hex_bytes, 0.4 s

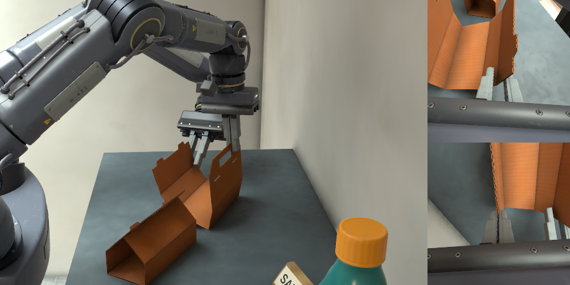R 42 444 1139, 8 100 -3, -92 9 38, 1. L -45 511 1207, -26 64 -72, -93 4 37, 15. Base. Camera 581, 0 36 93, 100 0 0

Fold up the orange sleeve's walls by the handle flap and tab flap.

7E080B80A81F8047CBFFF80580980C8207FF7ADFFB800800800
